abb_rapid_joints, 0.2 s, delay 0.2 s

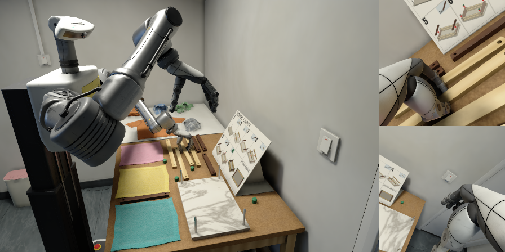R joints 73 78 -28 118 -96 100 -126, 499 -259 515, 0 0 -100, 100 0 0, 104, tips 9 -10 133, 25 112 135, 7 113 135, -11 113 131. L joints 11 73 -58 119 3 -53 89, 480 392 20, 1 0 -100, -98 -17 -1, 18, tips 16 -32 134, 24 -67 135, 6 -67 134, -11 -66 131. Torso joints 785. Base. Camera 465 -1010 771, 3 92 -39, 100 -4 -2
T_ROB_R: MoveAbsJ [73.2,78.2,-28.0,117.8,-96.2,100.4,-126.5], vmax, fine, tool0;
T_ROB_R: g_MoveTo 103.7;
T_ROB_R: Set_thumb [8.8,-9.9,133.1];
T_ROB_R: Set_index [24.9,112.2,134.9];
T_ROB_R: Set_middle [6.5,112.7,135.3];
T_ROB_R: Set_ring [-11.4,113.1,131.4];
T_ROB_L: MoveAbsJ [10.5,72.6,-58.2,119.4,3.1,-52.7,89.1], vmax, fine, tool0;
T_ROB_L: g_MoveTo 18.3;
T_ROB_L: Set_thumb [15.5,-32.1,133.8];
T_ROB_L: Set_index [23.9,-66.7,135.0];
T_ROB_L: Set_middle [6.5,-66.5,134.0];
T_ROB_L: Set_ring [-11.2,-65.8,131.2];
Set_torso [785.0];
Set_base [0.0,0.0,0.0];

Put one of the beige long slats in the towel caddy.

T_ROB_R: MoveAbsJ [73.2,78.3,-27.9,117.8,-96.2,100.4,-126.4], vmax, fine, tool0;
T_ROB_L: MoveAbsJ [11.0,73.8,-58.0,121.0,4.9,-53.3,88.7], vmax, fine, tool0;
T_ROB_L: g_MoveTo 3.7;
T_ROB_L: Set_thumb [18.4,-59.6,123.7];
T_ROB_L: Set_index [22.4,-51.9,129.3];
T_ROB_L: Set_middle [6.3,-59.9,131.4];
T_ROB_L: Set_ring [-11.1,-62.2,130.2];
